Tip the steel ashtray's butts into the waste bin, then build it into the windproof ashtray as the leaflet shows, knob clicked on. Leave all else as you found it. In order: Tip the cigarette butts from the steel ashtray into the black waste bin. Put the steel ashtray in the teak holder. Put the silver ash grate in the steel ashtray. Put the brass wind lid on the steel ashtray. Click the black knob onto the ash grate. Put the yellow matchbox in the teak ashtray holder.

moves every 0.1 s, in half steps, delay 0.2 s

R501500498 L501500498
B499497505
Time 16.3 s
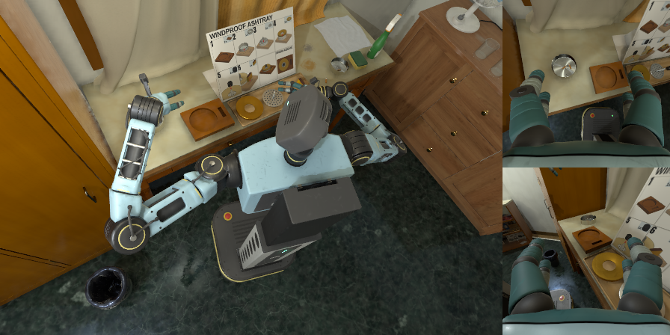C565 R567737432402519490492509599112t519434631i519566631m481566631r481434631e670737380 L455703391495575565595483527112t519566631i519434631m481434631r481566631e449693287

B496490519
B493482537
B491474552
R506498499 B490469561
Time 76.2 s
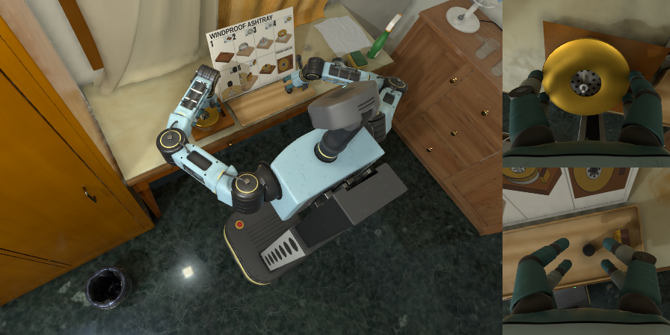C565 R585763474486591540594500534046t519469631i519531631m481531631r481469631e666710428 L488765426493600495576508565112t519566631i519433631m481433631r481566631e470707354

L493502493
L495500494501500498500
L496502495505500496500
L496504495506500495500
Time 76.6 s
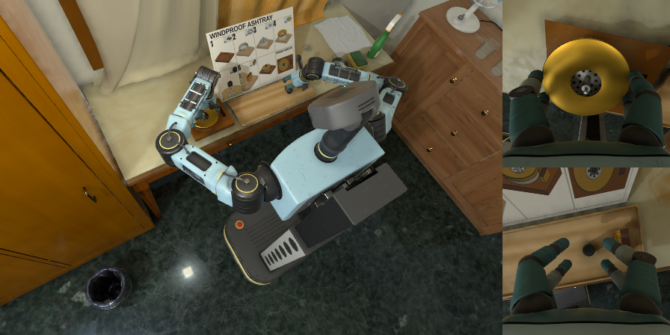C565 R585763474486591540594500534046t519469631i519531631m481531631r481469631e666710428 L487765425493600496576508565112t519566631i519433631m481434631r481566631e470707353

L496506495507500493500
L496508495508500491500
L498508496
L499508497505500493500
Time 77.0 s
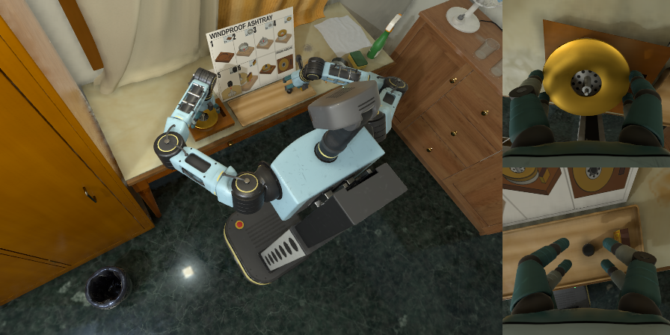C565 R585763474486591540594500534046t519469631i519531631m481531631r481469631e666710428 L487766425497600499576503565112t519566631i519433631m481434631r481566631e468708351

hold
hold
hold
L499500497t499496501i500506502m500507502r500493502
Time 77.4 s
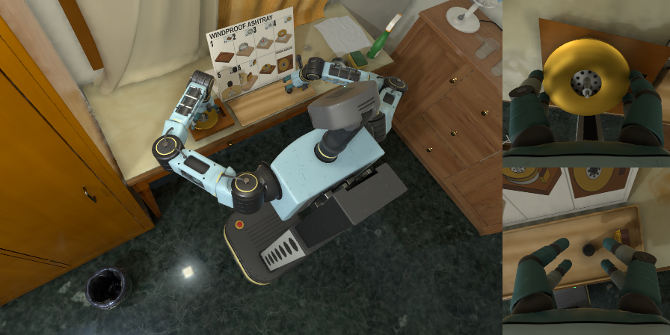C565 R585763474486591540594500534046t519469631i519531631m481531631r481469631e666710428 L487767425500600501576499565112t519567631i519433631m481433631r481567631e468709350

Lt500499501i500502501m500502501r500498501
Lt500501500i500499500m500499500r500501500
Lt500503498i500497498m500497498r500503498
Lt500505497i500495497m500495497r500505497
Lt500510493i500490493m500490493r500510493
Lt500508495i500492495m500492495r500508495
Li500495497
R500502500 L501494498t500501500
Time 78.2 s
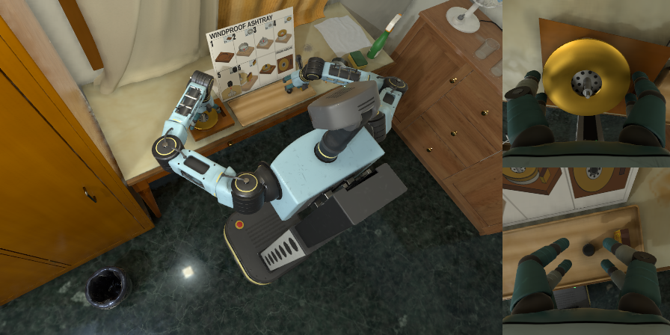C565 R585763474486591540594500534046t519469631i519531631m481531631r481469631e666710428 L487768425500600501576499565112t519575626i519426626m481426626r481574626e468709349

R502516508 L501470498
R502532518 L498440496502500501500
R500540522 L485416483507502505500e479462481
R498540520 L472406463510502510500
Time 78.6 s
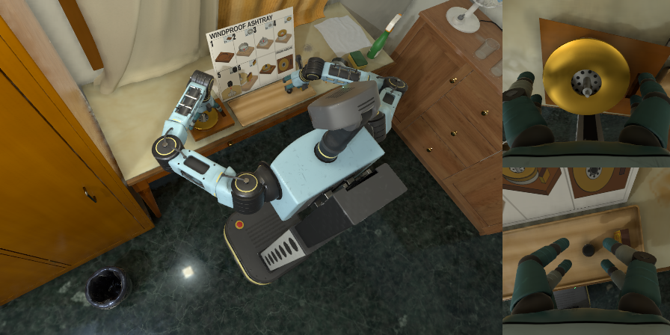C565 R585764474486591540594500534046t519469631i519531631m481531631r481469631e666711428 L487765425500600502576499565112t519577625i519423625m481423624r481577625e467708349

R497536515 L449414440519504515500
R495530511 L432428422524504519500
R497520505 L420442411527506524500
L418448407529506525500
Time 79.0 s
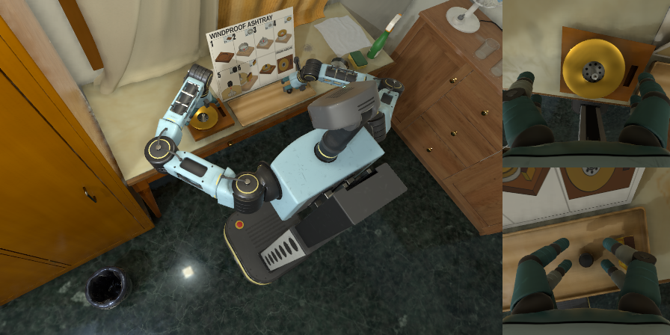C565 R585771478486591540594500534046t519469631i519531631m481531631r481469631e664714428 L481751419494599509577499564112t519577625i519423625m481423624r481577625e461702338

R500504500 L417450406529506525500
L420450408529506525500
L424454416526504523500
L436462427522504520500
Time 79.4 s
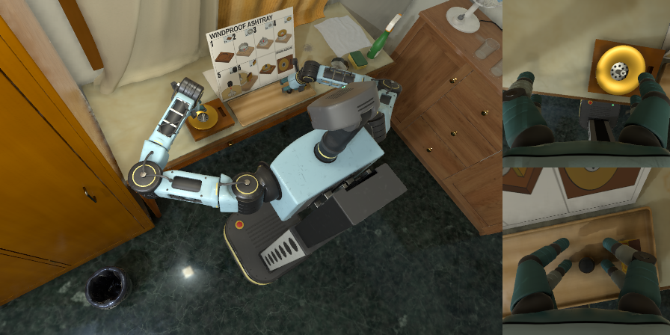C565 R585773479486591540594500534046t519469631i519531631m481531631r481469631e663714428 L468742405481595527579499561112t519577625i519423625m481423624r481577625e456698314

L458474452514502515500
L479486474
hold
hold
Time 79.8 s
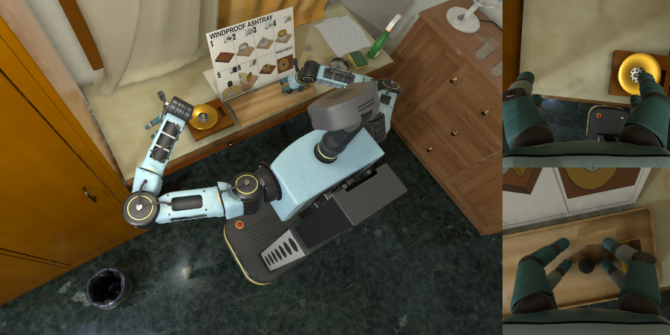C565 R585773479486591540594500534046t519469631i519531631m481531631r481469631e663714429 L458736394472588538581500559112t519577625i519423625m481423624r481577625e458696299

hold
hold
hold
hold
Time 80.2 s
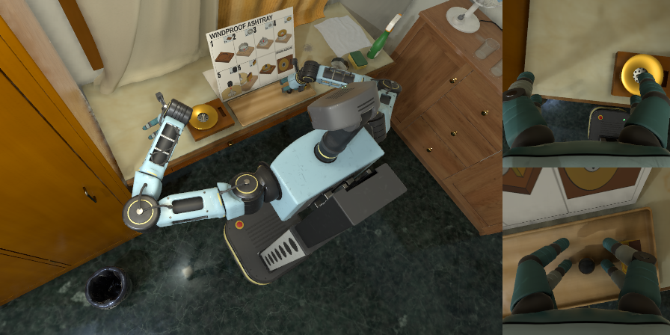C565 R585773479486591540594500534046t519469631i519531631m481531631r481469631e663714429 L457736394471588538581500559112t519577625i519423625m481423624r481577625e458696298

R503498499
hold
R503498499
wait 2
Rt500512500i500488500m500488500r500512500
hold
Rt500512500i500488500m500488500r500512500
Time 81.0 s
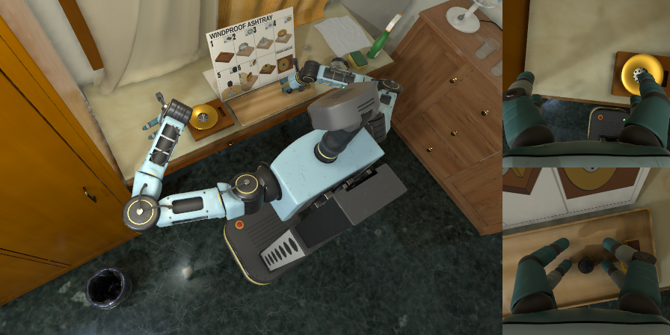C565 R585773479486591540594500534045t519469631i519530631m481531631r481469631e663714428 L457736394471588538581500559112t519577625i519423625m481423624r481577625e458696298

Rt500504499i500495499m500495499r500505499
Rt500511496i500483494m500483494r500517494
Rt500519492i500472486m500471486r500529486
Rt500522489i500467480m500464479r500536479
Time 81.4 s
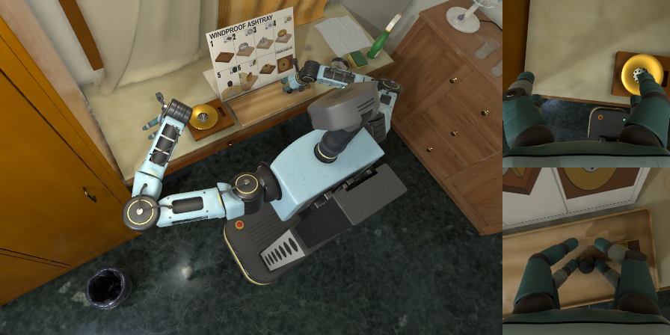C565 R585773479486591540594500534020t519482631i519518631m481520631r481480631e663714428 L457736394472588538581500559112t519577625i519423625m481423624r481577625e458696298

Rt500514492i500479486m500466480r500534480
R501488498t500508496i500488493m500471485r500529485
R501472498t500505498i500492496m500475488r500525488
R501446498t500503499i500494498m500477490r500523490
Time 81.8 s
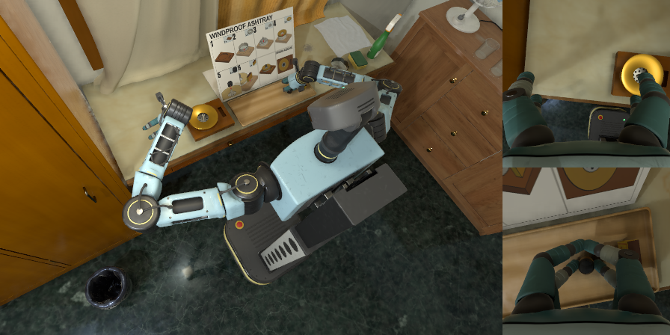C565 R585773479486591540594500534000t519493626i519503625m481518630r481482630e663714428 L457736394472588538581500559112t519577625i519423625m481423624r481577625e458696298

R501420498t500503499i500495498m500479491r500521491
R488402492500496500500t500502499i500496498m500481492r500519492
R469396478500490500500t500501500i500498499m500483493r500518493e486478517
R441410462500480500500t500492504i500512506m500498501r500502501
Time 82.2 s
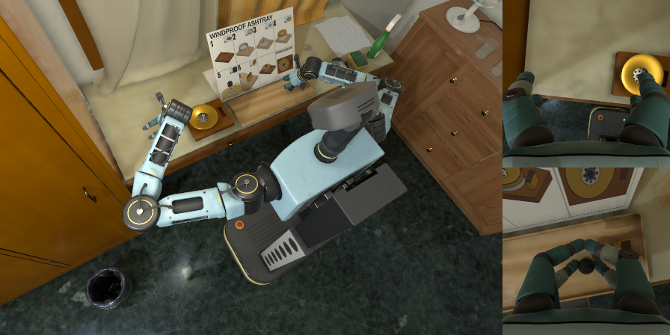C565 R585764479486590540594500534000t519492627i519504626m481518630r481482630e664711429 L457736394471588538581500559112t519577625i519423625m481423624r481577625e458696298

R415440444500470500500m500497501r500503501
R397468431498464499500 L500500500
R389486426500460500500m500495500r500505500
R384492425500460500500i500502500m500494499r500506499
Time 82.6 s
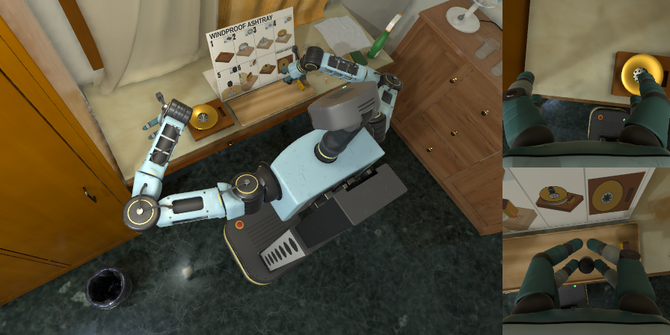C565 R575751473481591538589500545011t519485631i519513630m481519632r481481632e657711433 L457736394471588538580500559112t519577625i519423625m481423624r481577625e458695298

R385492423500458500500e413520525
R385492423499458502500m500493498r500507498e409514522
R385492423499458502500
R385494423499458502500m500492497r500508497
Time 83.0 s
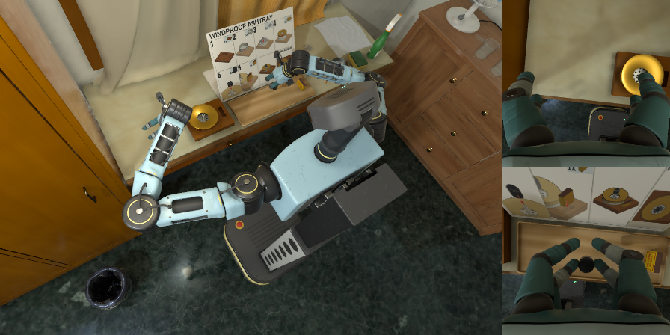C565 R555749460474591533577499564015t519484631i519516631m481519632r481481633e643715438 L457736394471588538580500559112t519577625i519423625m481423624r481577625e458695298

R385494423499458502500
R385494423501458503500m500491497r500509497
R385492423501460503500r500509497e396500496
R385492423501460503500m500490497r500510497e396494492
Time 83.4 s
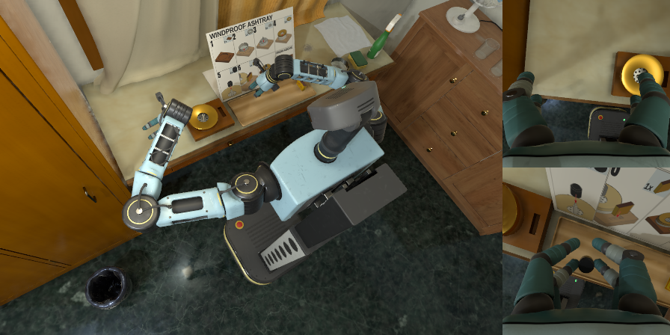C565 R536748448467591525559500580016t519484631i519516631m481519632r481481632e626717439 L457736394471588538580500559112t519577625i519423625m481423624r481577625e458695298

R385492423501460503500r500510496
R387492424501458503500m500489496r500511496
R386492426501458503500
R398498432499462502500m500488496r500511496
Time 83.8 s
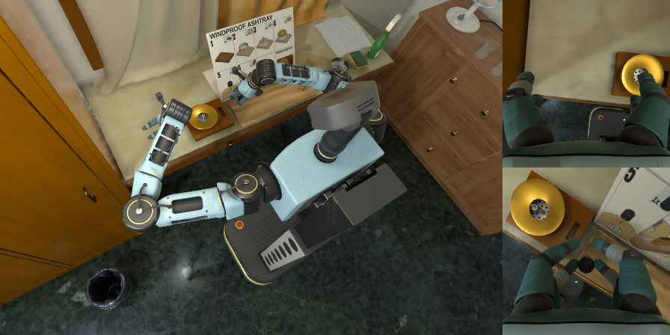C565 R516747436462591517540500592016t519484631i519516631m481519632r481481632e609716437 L457736394471588538580500559112t519577625i519423625m481423624r481577625e458695298

R417510445499470502500r500512496
R446514463501480503500m500488495r500512495
R472510481m500487495r500513495
R491504492
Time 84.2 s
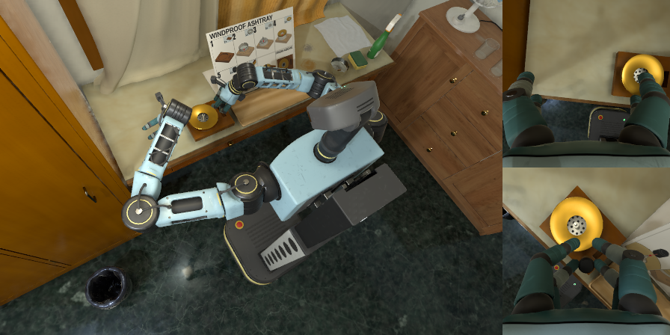C565 R500748425460591508520500598016t519484631i519516631m481519632r481482632e595715432 L457736394472588538580500559112t519577625i519423625m481423624r481577625e458695298

R499502497m500486495r500514495
hold
R503500499500500500500
Rm500485495r500515495
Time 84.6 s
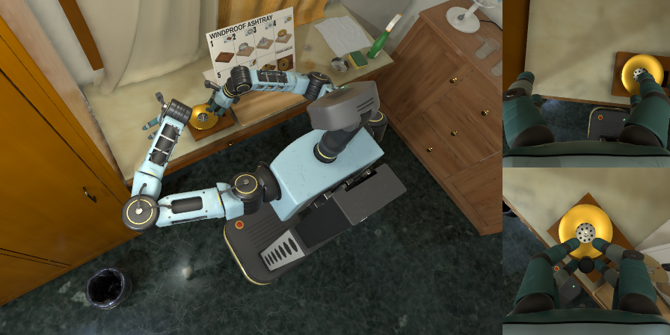C565 R497749423458591508517500599016t519484631i519516631m481518632r481482631e594716431 L457736394472588538581500559112t519577625i519423625m481423624r481577625e458695298

R497500501m500485494
R481506504m500484494r500516494
R465512505
R453516509m500484494r500517494
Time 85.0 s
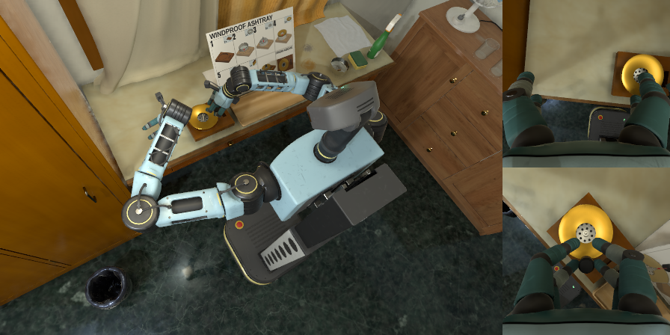C565 R496749423459591507517500599016t519484631i519516631m481518631r481482631e593716431 L457736394472588538581500559112t519577625i519423625m481423624r481577625e458695298

R448518508m500483494
R448520508
R454520507r500518494
R468522504m500482493
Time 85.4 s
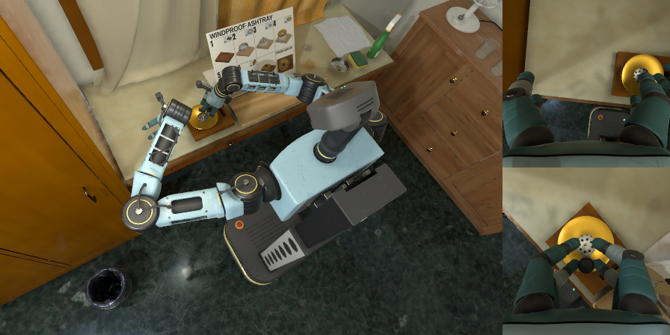C565 R488753425459591507517500599016t519484631i519516631m481518631r481482631e586715427 L457736394472588538580500559112t519577625i519423625m481423624r481577625e458695298

R483522503r500519493e484496489
R496520499m500481493
R502516501
R503516499r500520492
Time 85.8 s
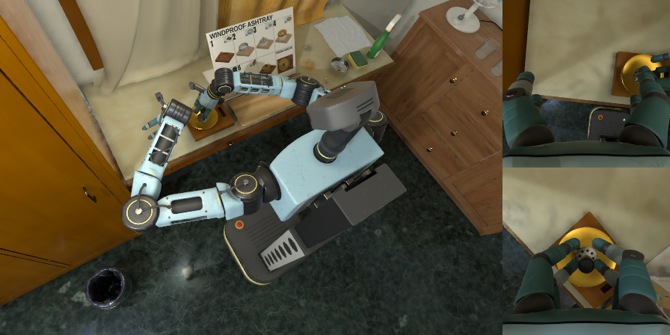C565 R483756426459591507517500599016t519484631i519516631m481518631r481482632e582714424 L457736394472588538581500559112t519577625i519423625m481423624r481577625e458695298

R503516499m500480492
R503516499
R503514499r500521492
Rm500479492
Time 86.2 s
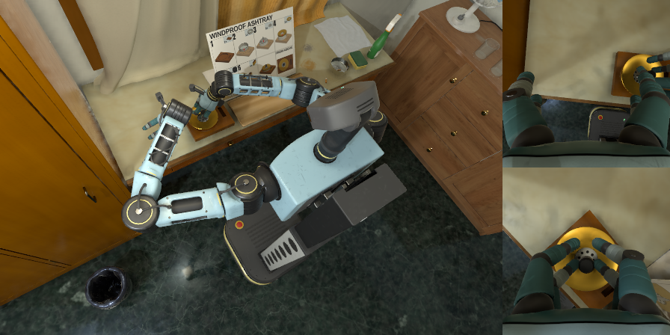C565 R483759426458591508517500599016t519484631i519516631m481518631r481482632e583715424 L457736394472588538581500559112t519577625i519423625m481423624r481577625e458695298

R503506499r500521491
R503500499
R503494499m500478491r500522491
R503488499
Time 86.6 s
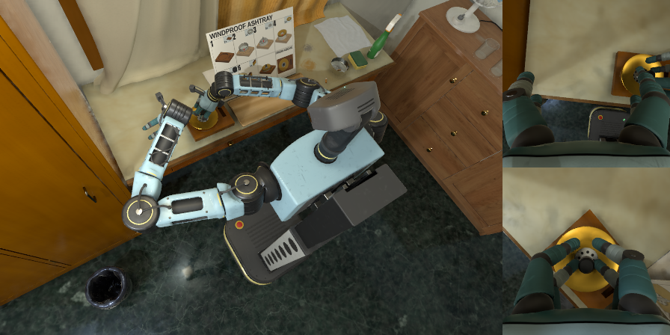C565 R483759425458591508517500599016t519484631i519516631m481518631r481482631e583715424 L457736394472588538581500559112t519577625i519423625m481423624r481577625e458695298

R503486499
R503486499m500477491r500523491
hold
Rm500476490r500523490
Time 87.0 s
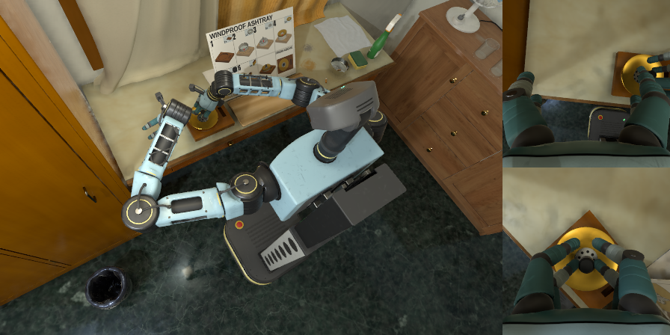C565 R483758426459591508517500599016t519484631i519516631m481518631r481482632e583715424 L457736394472588538581500559112t519577625i519423625m481423624r481577625e458695298

hold
Rr500524489
Rm500475490
hold
Rm500475489r500525489
R506498499
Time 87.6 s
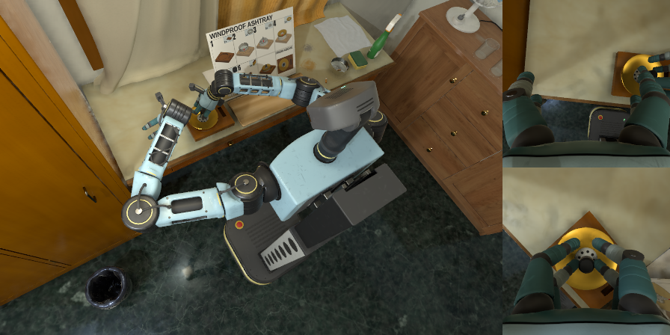C565 R483758426459591508517500599016t519484631i519516631m481518632r481482632e583715424 L457736394472588538581500559112t519577625i519423625m481423624r481577625e458695298

Rm500474488r500525488
hold
Rr500526488
R503498499m500473488
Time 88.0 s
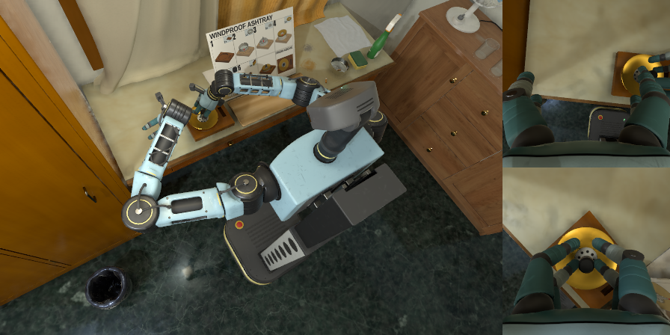C565 R483758426458591508517500599016t519484631i519516631m481518632r481482632e583715424 L457736394472588538581500559112t519577625i519423625m481423624r481577625e458695298

Rm500473487
Rr500527487
R503504499
R503510499m500472486
R503512499
Rr500528486
hold
